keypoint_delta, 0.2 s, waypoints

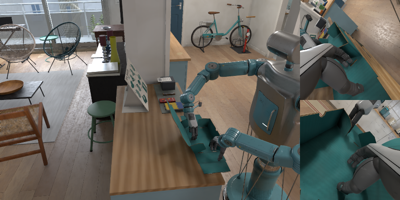R 238 860 1060, 0 100 0, 11 0 -99, 56, tips 16 12 124, 22 83 125, 4 82 125. L 340 853 888, -10 99 -1, 11 0 -99, 62, tips 15 -8 124, 22 -86 126, 4 -85 125. Base. Camera 1737, -1 50 86, 100 2 0

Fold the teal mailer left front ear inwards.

R501516502498499509500502500t500498500i500500501m500503501 L502501538524502498523502507t500500500i500500500m500499500 B500500500
